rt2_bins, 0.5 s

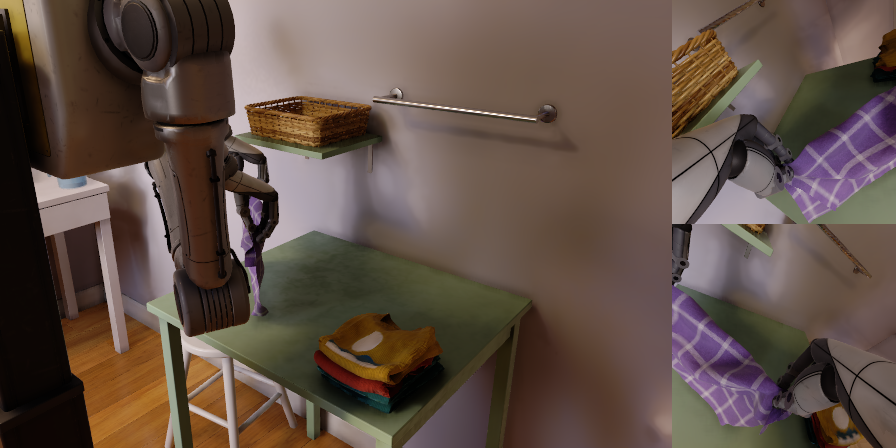R 377 -20 220, 0 0 -100, 87 -50 0, 0, tips 18 45 135, 24 59 137, 2 53 136, -12 50 131. L 548 187 219, 0 0 -100, -77 64 0, 0, tips 19 -51 131, 27 -62 136, 5 -58 135, -11 -53 131. Base. Camera -352 -831 662, 72 59 -36, 64 -77 0

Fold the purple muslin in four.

0 128 128 128 128 128 128 255 128 128 128 128 128 128 128 128 128 128 128 128 128 128 128 128 128 128 255 128 128 128 128 128 128 128 128 128 128 128 128 128 128 128
